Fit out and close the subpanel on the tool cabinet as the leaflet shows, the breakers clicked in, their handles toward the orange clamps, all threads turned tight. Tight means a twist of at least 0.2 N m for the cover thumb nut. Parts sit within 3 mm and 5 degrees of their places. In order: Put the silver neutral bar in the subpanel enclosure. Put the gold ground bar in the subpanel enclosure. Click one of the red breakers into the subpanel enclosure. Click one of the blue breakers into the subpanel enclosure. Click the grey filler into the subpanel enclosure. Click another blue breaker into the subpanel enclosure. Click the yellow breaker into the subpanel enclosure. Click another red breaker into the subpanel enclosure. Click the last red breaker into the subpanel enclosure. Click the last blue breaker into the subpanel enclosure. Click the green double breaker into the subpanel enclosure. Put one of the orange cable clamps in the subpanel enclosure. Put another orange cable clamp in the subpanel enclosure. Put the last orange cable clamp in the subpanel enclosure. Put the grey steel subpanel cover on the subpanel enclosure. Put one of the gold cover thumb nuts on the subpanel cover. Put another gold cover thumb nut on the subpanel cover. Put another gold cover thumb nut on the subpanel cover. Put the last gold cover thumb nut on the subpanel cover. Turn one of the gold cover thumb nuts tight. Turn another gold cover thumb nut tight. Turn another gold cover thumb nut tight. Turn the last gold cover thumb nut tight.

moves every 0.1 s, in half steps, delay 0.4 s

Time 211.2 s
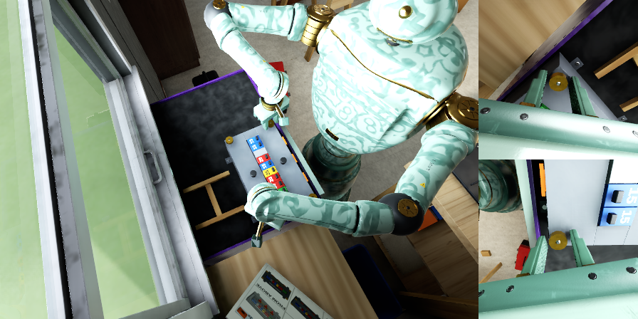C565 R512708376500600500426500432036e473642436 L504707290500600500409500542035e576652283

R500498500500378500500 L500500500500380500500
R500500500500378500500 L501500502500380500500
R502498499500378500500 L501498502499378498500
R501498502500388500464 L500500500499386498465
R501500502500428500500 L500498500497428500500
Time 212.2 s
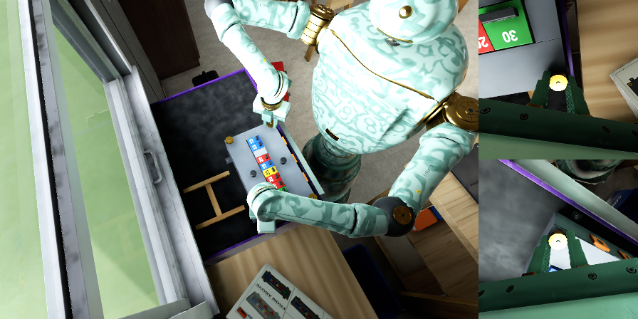C565 R513708376501600500592499461025e475633435 L504707290500600500500500400024e576660283

R501500502500618500500 L500500500501618502500
R501500502500622500500 L500500500501620502500
R501500502500622500500 L502500499503620500500e502488499
R501500502499620498500 L502500499503620500500
R500500500499622498500 L502500499503622500500
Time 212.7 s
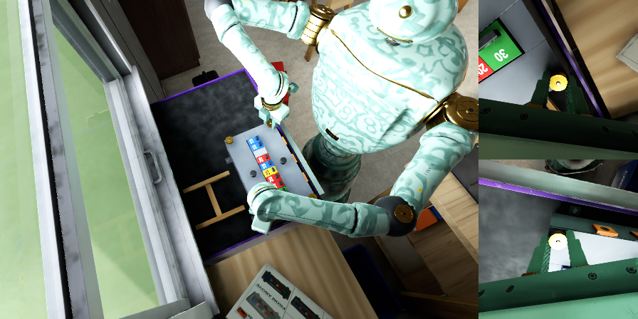C565 R512708376500600500565500424025e475634435 L504707290500600500455500411024e576658283

R500500500500622500500 L502500499500622500500
R500500500500622500500 L502500499500622500500
R500500500500620500500 L502500499501620502500
R500500500500620500500 L502500499501620502500
R500500500500622500500e497514503 L502500499503620500500
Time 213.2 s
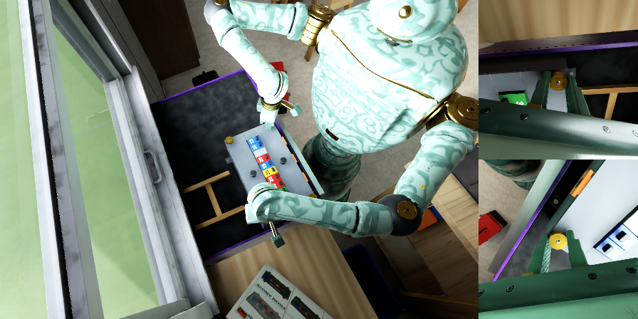C565 R512708376500600500459500409025e474639436 L504707290500600500400500503024e576654282

R500500500500622500500 L502500499503622500500
R500500500500620500500 L502500499501622502500
R500500500500622500500 L502500499501622502500
R500500500500622500500 L502500499503620500500
R500500500500622500500 L502500499503620500500
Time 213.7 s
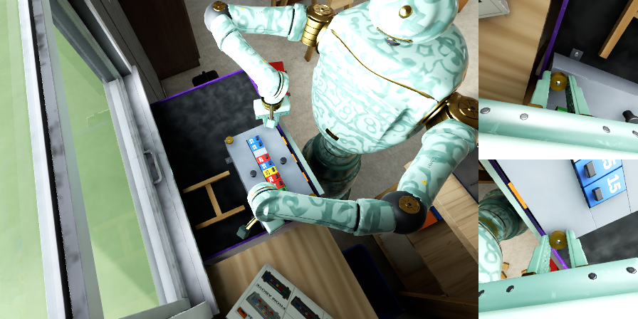C565 R513708376500600500400500497025e473644436 L504707290500600500458500591024e576649283

R500500500500620500500 L502498499503620500500e500496500
R500500500499620498500 L502498499502622499500
R500500500500622500500 L502498499502622499500
R498500501500622500500 L502498499503620500500
R498500501500622500500 L502498499503620500500
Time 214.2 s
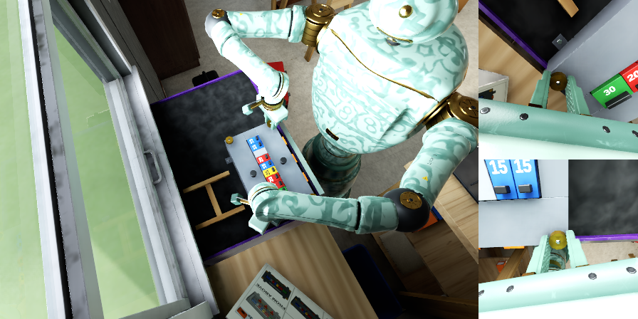C565 R513708376500600500454500589025e472650436 L504707290500600500564500577024e576646283

R498500501500622500500e502522499 L502498499502622499500
R498500501500612500500 L502498499500614500500
R498498501500572500500 L502498499500572500500
hold
hold
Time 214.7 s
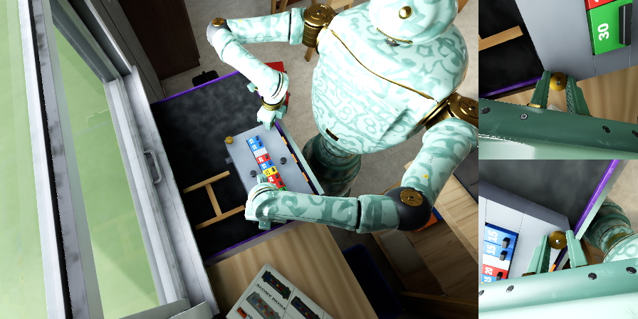C565 R513708376500600500560500580025e472658436 L504707290500600500597500476024e576644284

L502498499500500500500
hold
hold
R500498503500500500510 L502498499500498500512
hold
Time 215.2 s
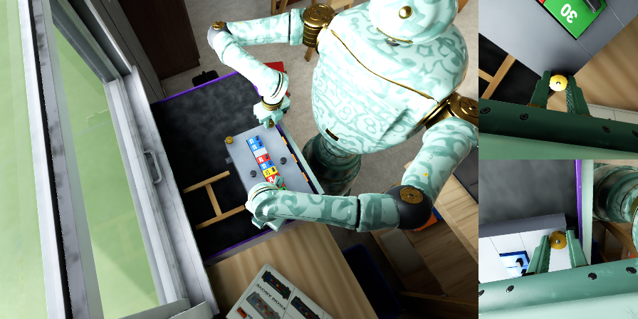C565 R513708376500600500588500548025e472661436 L504707290500600500578500437024e576643284

hold
R502500499
R502500499500490500500 L501500502500490500500
R500500500500450500500 L501500502500450500500
R501498502500406500500 L501498502500406500500
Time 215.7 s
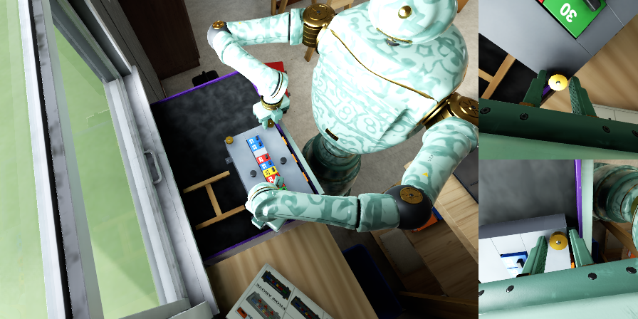C565 R512708376500600500588500547035e472661436 L504707290500600500577500437036e576643284

R501498502500384500500 L501498502499384498500
R501498502500378500500 L501500502499380498500
R500500500500378500500 L500500500497378500500
R500500500498380501500 L502498499497378500500e503514495
R502498499498380501500 L501498502498378501500
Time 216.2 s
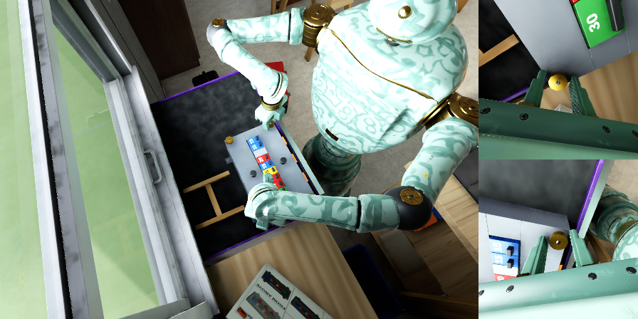C565 R512708376500600500557500582035e472659436 L504707290500600500598500479036e576643284

R503498500500380500500 L501500502498380501500
R501498502500378500500 L500498500497380500500
R501500502500378500500 L500498500499378498500
R500498500498380501500e504468499 L501500502500378500500
R500498500498378501500 L501500502497378500500
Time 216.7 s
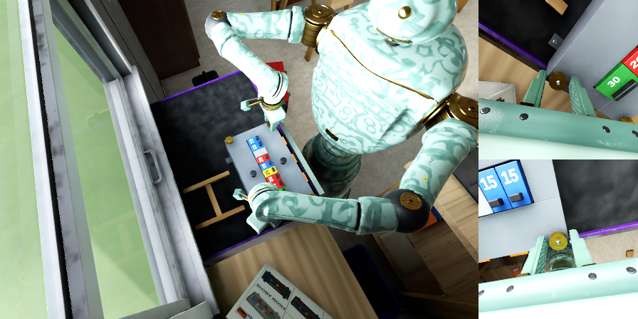C565 R512708376500600500461500592035e472652436 L504707290500600500570500572036e576646283

R501498502500378500500 L501498502497380500500
R501500502500378500500 L501498502499380498500
R500500500500380500500 L500500500500380500500
R500498500500380500500 L500500500497378500500e502520499
R500498500500378500500 L500500500497378500500
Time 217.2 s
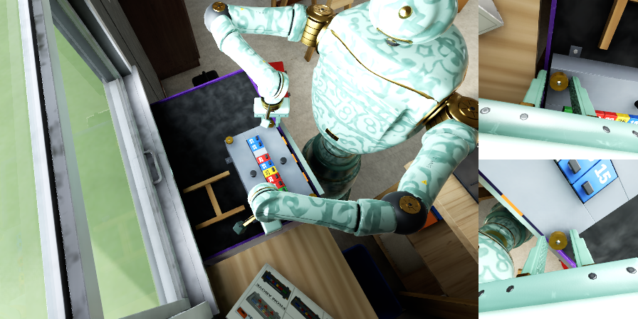C565 R512708376500600500400500493035e473644436 L504707290500600500455500589036e576649283

R501498502500378500500 L501500502499378498500
R501498502500380500500 L501498502499380498500
R500500500500380500500 L501498502499380498500
R502500499500380500500 L501498502498380501500
R501498502500378500500 L501500502498378501500
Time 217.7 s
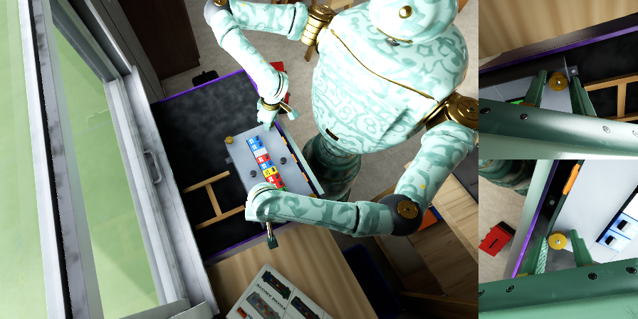C565 R512708376500600500463500407035e474639436 L504707290500600500400500498036e576653282

R501498502500378500500 L500500500499378498500
R500500500500388500464e508478494 L500500500499388498464
R500500500500430500500 L501500502500430500500
R500498500498474501500 L500498500500474500500
hold
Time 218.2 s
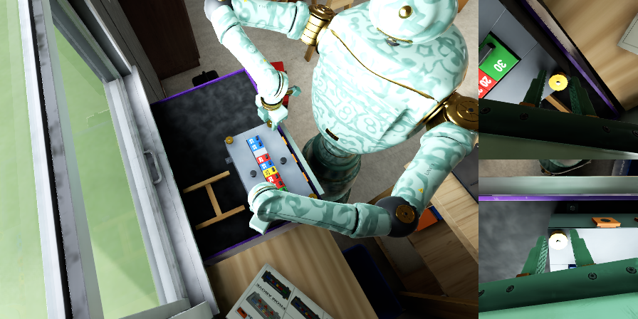C565 R512708376500600500568500427035e475635436 L504707290499600500458500409036e576657282

R500498500500508500500 L500500500500508500500
R500498500500552500500 L500500500501552502500
R500498500500596500500 L502500499501596502500
R500498500500618500500 L502500499501616502500
R500498500502620499500 L502500499500620500500e502488499
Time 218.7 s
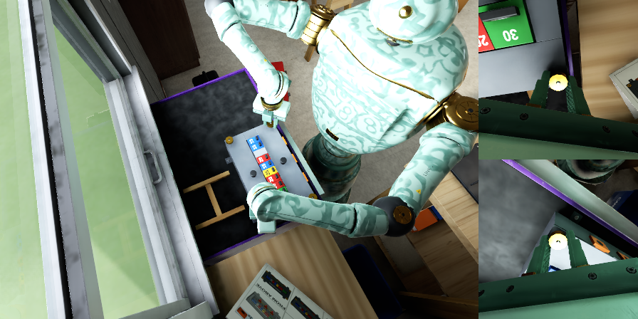C565 R513708376500600500592500461026e476632435 L504707290500600500500500400026e576659283

R501498502502620499500 L502500499500620500500
R500498500500620500500 L502500499500620500500
R500498500500622500500 L502500499500622500500
R500498500500622500500 L502500499502622499500
R500498500500622500500 L502500499503622500500
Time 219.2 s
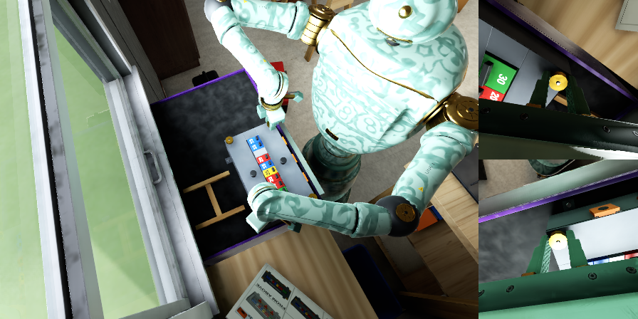C565 R512708376500600500526500403026e475635435 L504707290500600500421500439026e576656282

R500498500500620500500 L502500499501620502500
R500498500500622500500 L502498499501620502500
R500498500500622500500e497514503 L502498499500622500500
R500498500500620500500 L502498499500622500500
R500498500500622500500 L502498499501622502500
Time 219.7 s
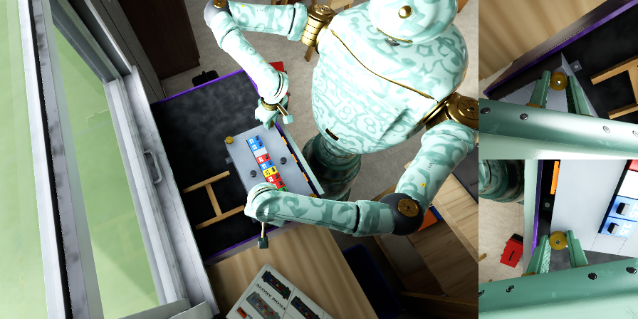C565 R512708376500600500424500435026e473641436 L504707290500600500411500545026e576652282

R500498500500622500500 L502498499501620502500
R500498500500620500500 L502498499503620500500
R500496500499620498500 L502498499502622499500
R500496500499622498500 L502498499502622499500
R500496500500622500500 L502498499503620500500
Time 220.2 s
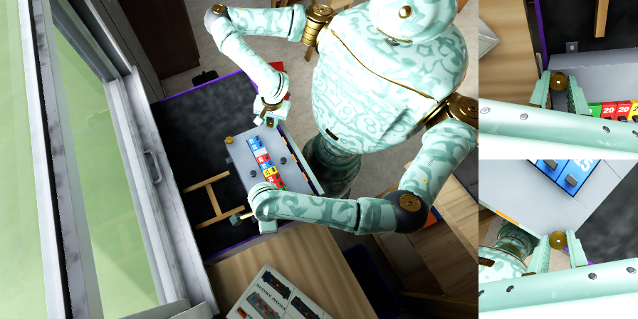C565 R513708376500600500409500541026e473646436 L504707290500600500502500600026e576648283

R500498500502622499500 L502498499503620500500
R501498502502622499500 L502498499500622500500
R501498502500612500500e500518500 L502498499500614500500
R500498500500572500500 L501498502500574500500
R500498500500528500500 L503498503502528499500
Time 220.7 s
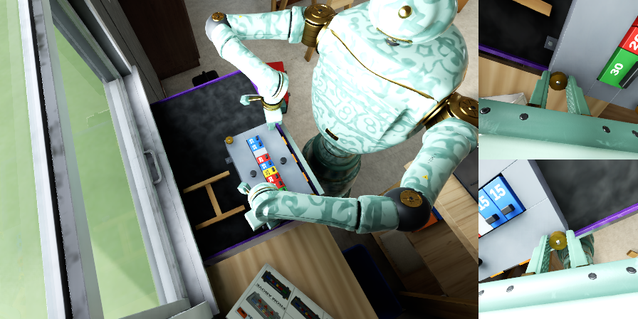C565 R512708376500600500497500600025e472653436 L504707290500600500591500542026e576645284

hold
hold
L501498502500522500500
L501498502500542500500
L503498500500534500500
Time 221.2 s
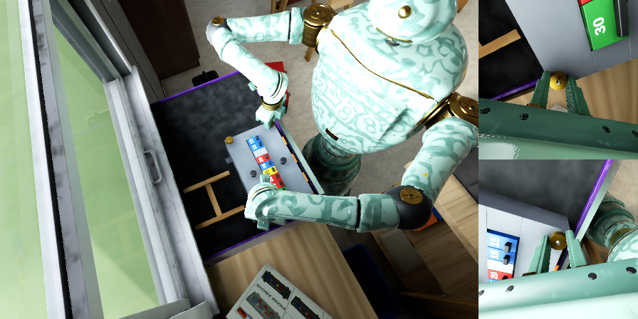C565 R512708376500600500558500582025e472657436 L504707290500600500597500477024e576643284

L503498500500516500500
hold
hold
R503500500500502500511 L503498500502504499512
hold
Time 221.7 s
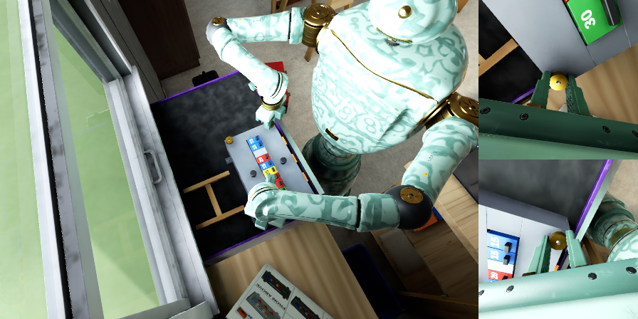C565 R512708376500600500558500582025e472657436 L504707290500600500591500459024e576643284

L503500500500502500500
R500498500
R500492500 L500492500500498500500
R500460500500494500500 L501460502500494500500
R496432498500480500500 L505430503500482500500e507466502
